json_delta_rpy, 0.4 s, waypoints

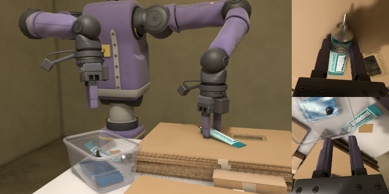R 373 98 156, 11 8 -99, -71 -69 -14, 23. L 235 362 72, -1 -1 -100, -82 58 0, 28. Camera 957 448 284, -93 -34 -17, -34 94 -2

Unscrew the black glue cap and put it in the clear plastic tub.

{"right": {"position": {"x": -1.0, "y": -0.2, "z": 0.5}, "rotation": {"roll": -0.2, "pitch": 0.4, "yaw": 0.0}}, "left": {"position": {"x": 0.9, "y": 0.1, "z": 0.1}, "grip": 0.64}}
